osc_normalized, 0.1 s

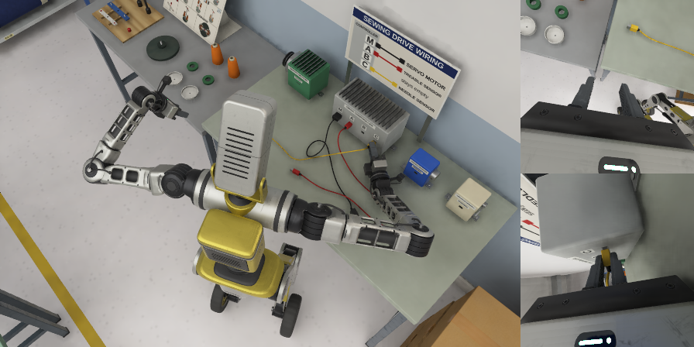R 498 -326 60, 91 41 0, 0 0 -100, 13. L 362 382 181, 48 -22 -85, -42 -91 0, 46. Base. Camera -456 -294 1451, 45 21 -87, 33 -94 -5

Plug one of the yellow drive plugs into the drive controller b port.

[0.010, -0.007, 0.000, 0.000, -0.002, -0.005, 1.00, 0.000, 0.000, 0.000, 0.000, 0.000, 0.000, 0.16, 0.000, 0.000, 0.000]
